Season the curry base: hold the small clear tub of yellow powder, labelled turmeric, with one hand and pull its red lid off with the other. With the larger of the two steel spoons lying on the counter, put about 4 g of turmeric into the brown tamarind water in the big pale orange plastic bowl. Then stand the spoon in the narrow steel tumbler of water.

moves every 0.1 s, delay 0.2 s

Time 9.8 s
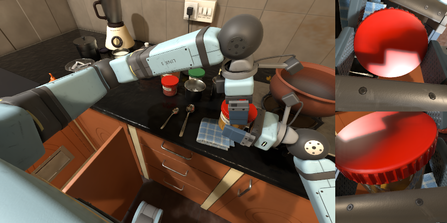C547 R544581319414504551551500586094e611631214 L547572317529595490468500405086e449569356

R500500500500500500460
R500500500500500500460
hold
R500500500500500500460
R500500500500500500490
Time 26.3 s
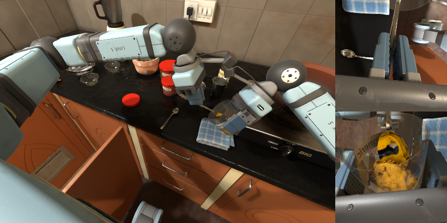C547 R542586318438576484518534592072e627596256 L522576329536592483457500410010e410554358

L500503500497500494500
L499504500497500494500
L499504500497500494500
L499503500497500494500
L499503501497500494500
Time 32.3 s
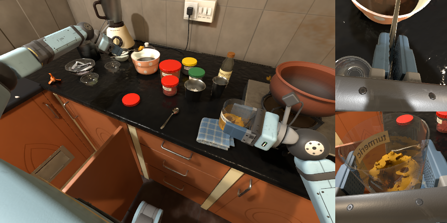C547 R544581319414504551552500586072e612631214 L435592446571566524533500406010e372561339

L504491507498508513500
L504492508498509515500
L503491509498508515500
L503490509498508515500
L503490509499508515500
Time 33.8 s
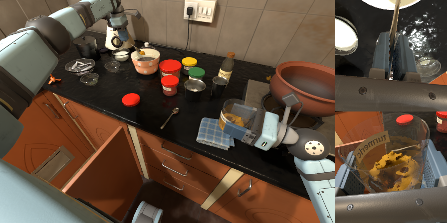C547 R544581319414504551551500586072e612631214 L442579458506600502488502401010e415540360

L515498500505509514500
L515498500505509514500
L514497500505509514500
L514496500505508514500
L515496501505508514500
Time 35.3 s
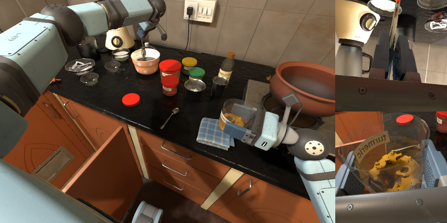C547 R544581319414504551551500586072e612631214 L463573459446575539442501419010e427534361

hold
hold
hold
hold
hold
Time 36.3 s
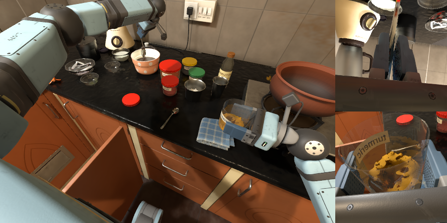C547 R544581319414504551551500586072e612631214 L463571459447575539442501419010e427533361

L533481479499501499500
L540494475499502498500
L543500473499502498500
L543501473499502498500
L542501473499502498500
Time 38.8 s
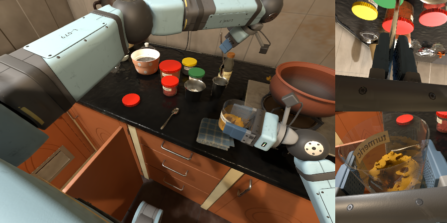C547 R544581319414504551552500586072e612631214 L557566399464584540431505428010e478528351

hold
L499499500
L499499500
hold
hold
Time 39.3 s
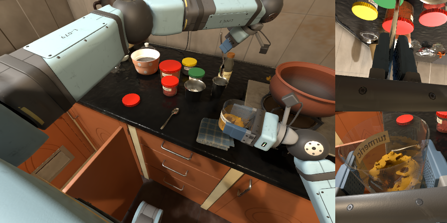C547 R544581319414504551551500586072e612631214 L557566399464584540431505428010e478528351

hold
L500500500
hold
hold
hold
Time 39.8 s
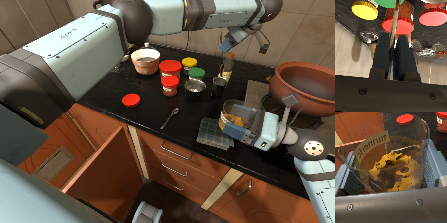C547 R544581319414504551551500586072e612631214 L557566399464584540431505428010e478528351

hold
hold
L500511499500500499500
L501523499
L500529500500500499500
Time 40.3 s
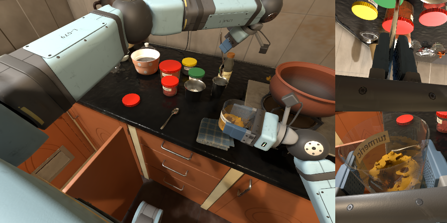C547 R544581319414504551551500586072e612631214 L557566399464584540431505428010e478528351

L500529499500500498500
L499527499500500497500
L498527499500500497500
L498526500500500497500
L498524501499500497500
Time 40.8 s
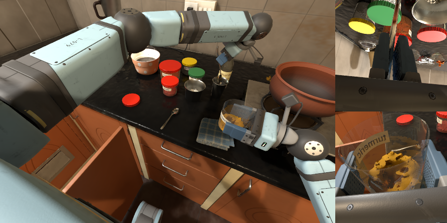C547 R544581319414504551551500586072e612631214 L557581398467585540431507428010e476536353

L498518501498500497500
L498514502497500497500
L498512502497501497500
L498511502497501497500
L498507501498500498500
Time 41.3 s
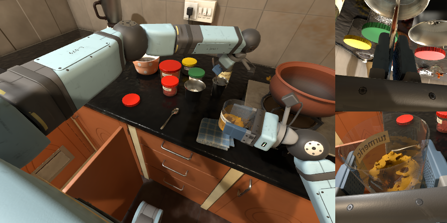C547 R544581319414504551551500586072e612631214 L556593399472588538432509428010e473542354

hold
hold
hold
hold
L501501500
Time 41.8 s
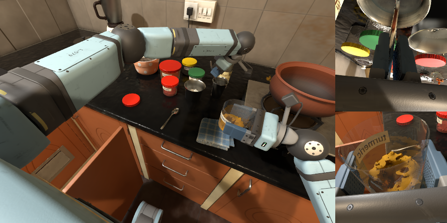C547 R544581319414504551551500586072e612631214 L555596399475590536431509428010e471544355

hold
hold
hold
hold
hold
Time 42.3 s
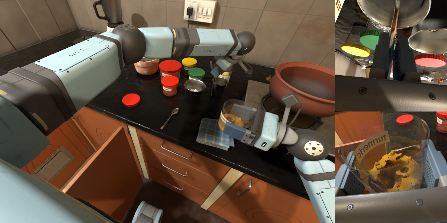C547 R544581319414504551551500586072e612631214 L555596399475590536431509428010e472544355

hold
hold
hold
hold
hold
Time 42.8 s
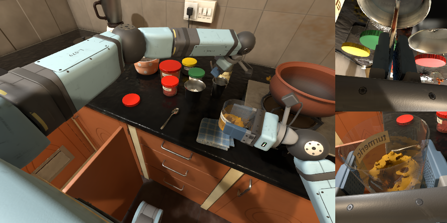C547 R544581319414504551551500586072e612631214 L555596399475590536431509428010e472544355

hold
hold
hold
hold
hold
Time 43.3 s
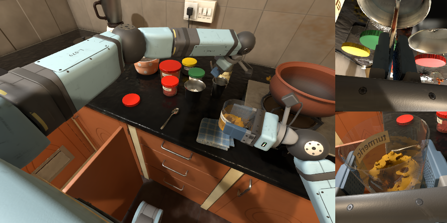C547 R544581319414504551551500586072e612631214 L555596399475590536431509428010e472544355

hold
hold
hold
hold
hold
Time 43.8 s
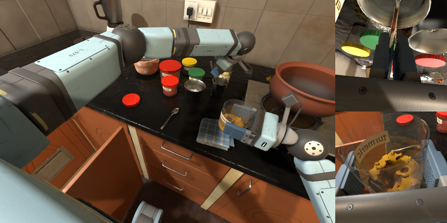C547 R544581319414504551551500586072e612631214 L555596399475590536431509428010e472544355

hold
hold
hold
hold
hold
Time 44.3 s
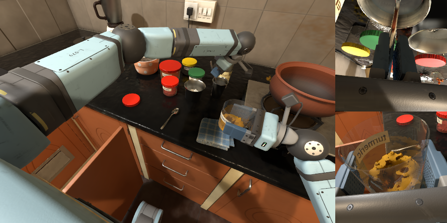C547 R544581319414504551551500586072e612631214 L555596399475590536431509428010e472544355

hold
hold
hold
hold
hold
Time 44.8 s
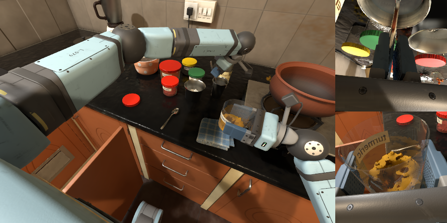C547 R544581319414504551551500586072e612631214 L555596399475590536431509428010e472544355

hold
hold
hold
L500501500500500500540
L500501500500500500540
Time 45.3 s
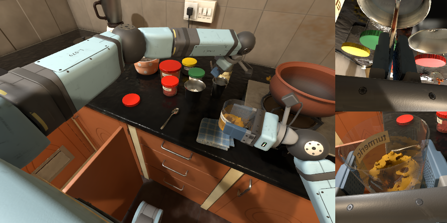C547 R544581319414504551551500586072e612631214 L555596399475590536431509428010e472544355

L500501500500500500540
L500501500500500500536
hold
hold
hold
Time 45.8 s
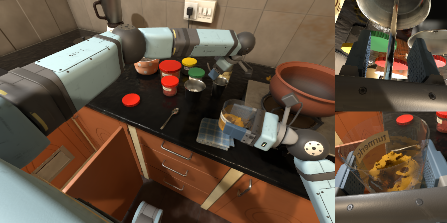C547 R544581319414504551551500586072e612631214 L555596399475590536431509428056e471544354

hold
L500498500
L501487498
L503472496
L504462495
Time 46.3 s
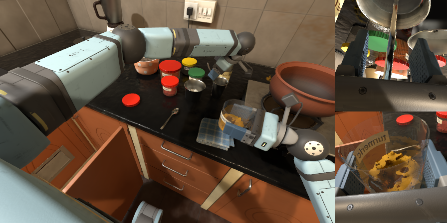C547 R544581319414504551551500586072e612631214 L555596399475590536431509428056e471544354

L504458493
L501460486498499498500
L499464478496497496500
L495471467494495493500
L491479457492494490500
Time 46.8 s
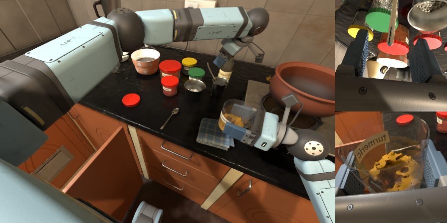C547 R544581319414504551551500586072e612631214 L557576395476590535432510427056e471534355

L490483453491493489500e472491507
Re497502501 L490485452491493489500
L490484451491493489500
L490484451490493489500
L490486451490492489500
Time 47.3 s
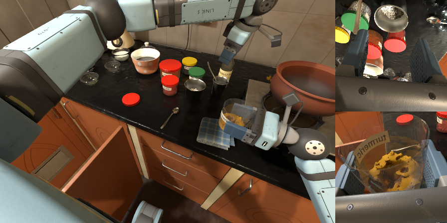C547 R544581319414504551551500586072e612631214 L553563372490597520442511419056e458529358

L490485451490492488500
L490486451490493488500
L490487451490493489500
L489492451491493490500
L489497450491494490500
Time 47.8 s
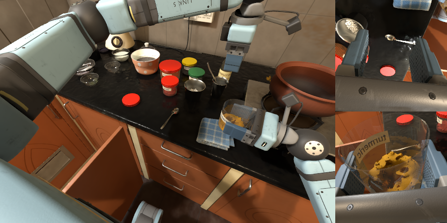C547 R544581319414504551551500586072e611631214 L547555345510599503456507411056e447532361

L489500456492494491500
L491501465494495493500
L495502480496497496500
L499502493
L500501499
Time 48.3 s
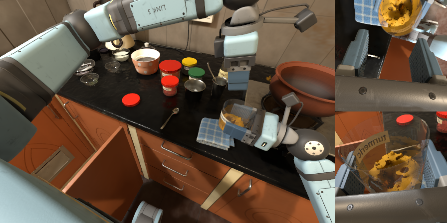C547 R544581319414504551551500586072e612631214 L541552321528596492467501405056e440538361

hold
hold
hold
hold
hold
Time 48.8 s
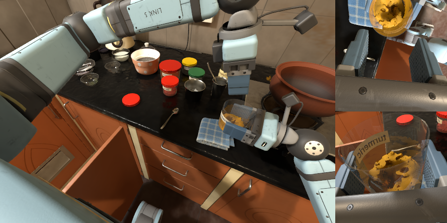C547 R544581319414504551551500586072e612631214 L541553319529595490468500405056e440538361

hold
hold
hold
L504511499500500499538
L507522498
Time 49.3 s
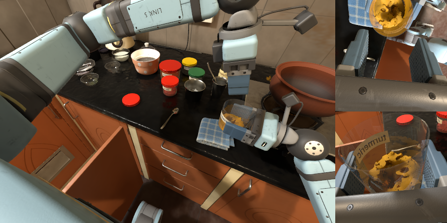C547 R544581319414504551551500586072e611631214 L541553319529595490468500405056e440538361

L508527498
L508527498
L508525497
L507523497
L506520498
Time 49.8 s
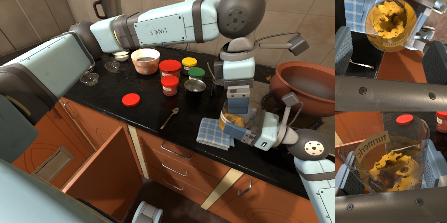C547 R544581319414504551551500586072e611631214 L544564318530595490468500405094e442544361

L505516499
L502509499
hold
L500500500
hold
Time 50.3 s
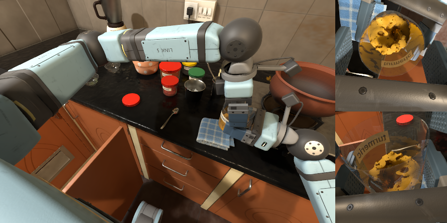C547 R544581319414504551551500586072e611631214 L547573317530595490468500405094e444550361

hold
hold
L500500500500500500495
hold
hold
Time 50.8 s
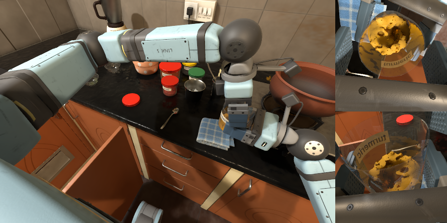C547 R544581319414504551551500586072e611631214 L547573317530595490468500405094e444550361

L500500500500500500495
hold
L500500500500500500495
hold
L500500500500500500495
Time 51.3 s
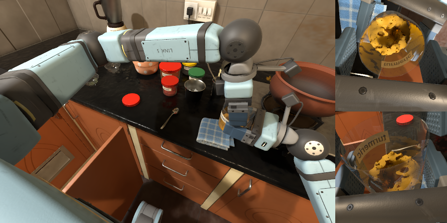C547 R544581319414504551551500586072e612631214 L547573317530595490468500405084e444550361

hold
L500500500500500500495
hold
L500500500500500500495
hold
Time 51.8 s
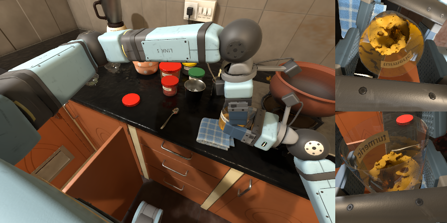C547 R544581319414504551552500586072e611631214 L547573317530595490468500405076e444550361

hold
hold
hold
hold
hold
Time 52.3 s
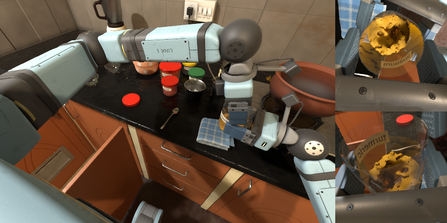C547 R544581319414504551552500586072e611631214 L547573317530595490468500405075e444550361

hold
hold
hold
hold
hold
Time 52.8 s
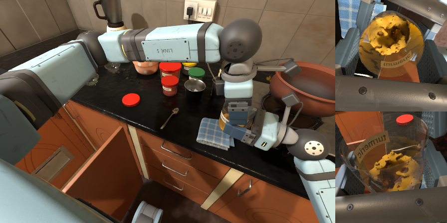C547 R544581319414504551552500586072e611631214 L547573317530595490468500405075e444550361

hold
hold
hold
hold
hold
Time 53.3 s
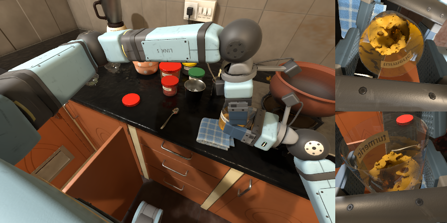C547 R544581319414504551552500586072e611631214 L547573317530595490468500405075e444550361

hold
hold
hold
hold
hold
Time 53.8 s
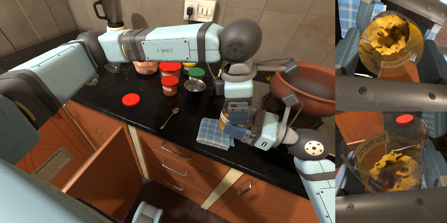C547 R544581319414504551552500586072e611631214 L547573317530595490468500405075e444550361

hold
hold
hold
hold
hold
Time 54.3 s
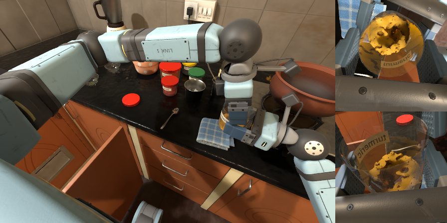C547 R544581319414504551552500586072e611631214 L547573317530595490468500405075e444550361

hold
hold
hold
hold
hold
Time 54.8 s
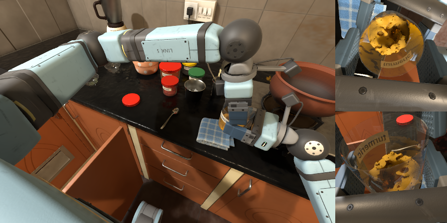C547 R544581319414504551552500586072e611631214 L547573317530595490468500405075e444550361

hold
hold
R500500500501500500522
hold
hold
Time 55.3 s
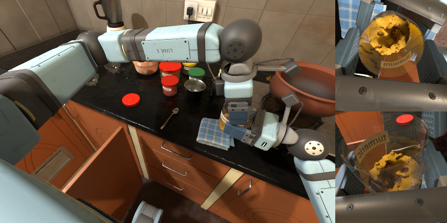C547 R544581319414504551552500586072e611631214 L547573317530595490468500405075e444550361

hold
hold
L500499500500500500505
hold
L500500500
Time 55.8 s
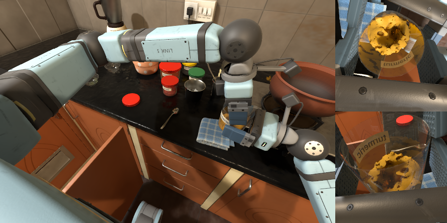C547 R544581319414503552552500586094e611631214 L547573317530595490468500405077e444550361

hold
hold
hold
hold
R504499497 L495500503
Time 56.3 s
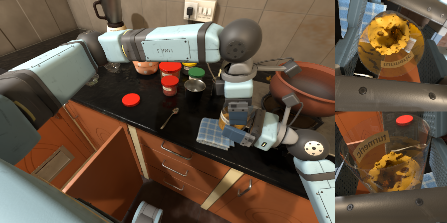C547 R544581319414503552552500586094e611631214 L547573317530595490468500405077e444550361

R513499492 L486499508
R520500488 L477498513
R524501486 L472498517
R524500486 L469499519
R522500487 L468500521500498501500
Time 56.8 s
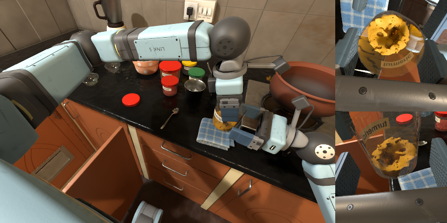C547 R549581316414503552552500586094e614630210 L541573320530595490468500405077e437550361

R516500490 L470501523500494501500
R507500495 L474502525500488500500
L476504527500485500500
L477505528500484500500e468496494
L478504527500484500500e472497493
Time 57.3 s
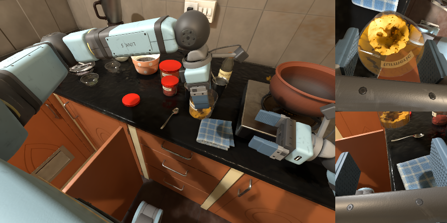C547 R559581310414503552552500586094e619628201 L525573332530595493478500403077e416551360

L479503526500484500500e473498493
L478504527500484500500e474500492
L478505527500484500500e477500492
L478504527500484500500
L478504527500484501500
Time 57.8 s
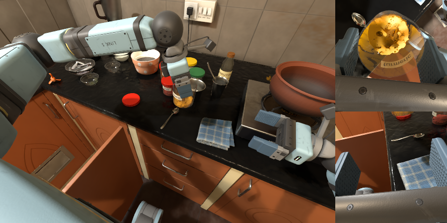C547 R559581310414503551551500586094e619628201 L512576348531595502508500400077e400550356

L478504527501484501500
L478505526501484500500
L477504526500484500500
L477504527500484500500
L478506526500484500500
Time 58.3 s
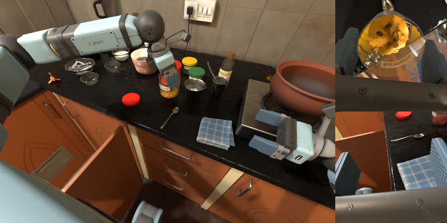C547 R559580310414503551552500586094e619628202 L500577362529595512539500408077e388549351

L478510526500484500500
L480518524500486500500
L484528518500489500500
L489535513501492500500e492507494
L495538506
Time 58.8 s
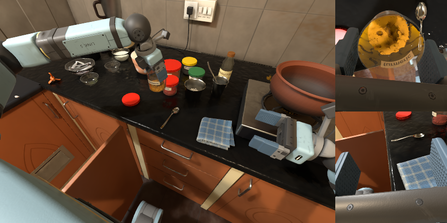C547 R559580310414503552552500586094e619628202 L488583377524595519564500423077e380551346

L499535502500499500500
L500530500
L500521500
L500510499
hold
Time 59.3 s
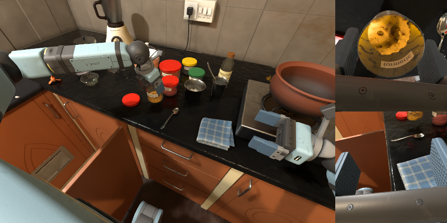C547 R559581310414503551552500586094e619628201 L485603380522595522570500428077e378557344

hold
hold
hold
hold
hold
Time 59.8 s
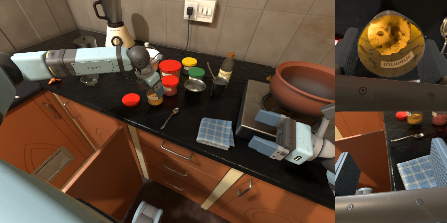C547 R559581310414503552552500586094e619628201 L485605380522595522570500428077e378558344

hold
hold
hold
hold
hold
